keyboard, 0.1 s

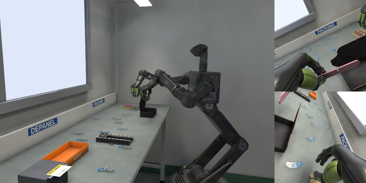R -3 312 1947, 1 100 0, -66 1 -75, 22, tips 15 28 124, 24 65 126, 6 65 126, -10 40 66, -21 39 60. L 68 275 1594, 3 97 25, 97 3 -22, 0, tips 16 -38 124, 25 -51 126, 7 -52 124, -10 -43 56, -22 -42 51. Base. Camera 444, 0 14 99, 100 -1 0

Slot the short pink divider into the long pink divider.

R> a14 f8 w8 q6 x1 L> d4 f9 w13
